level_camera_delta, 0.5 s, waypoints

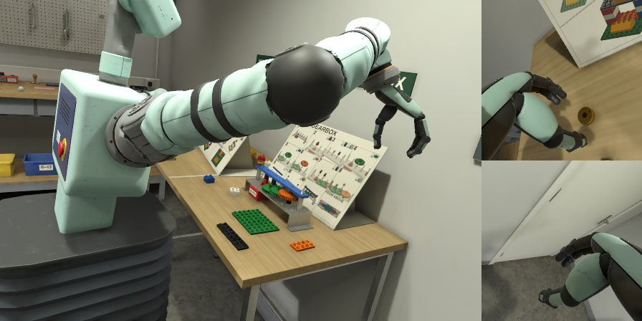R 312 123 595, 0 100 0, 90 0 -43, 46, tips 13 10 105, 20 68 106, 5 69 106. L -271 404 1570, 0 100 -1, -65 -1 -76, 56, tips 13 -5 104, 20 -74 105, 5 -74 105. Base. Camera 466, 4 30 95, 99 -13 0

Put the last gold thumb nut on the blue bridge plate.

R500500500500500500501t500500500i500500500m500500500 L501503501501500501501t500501500i500500500m500500500 B500500500
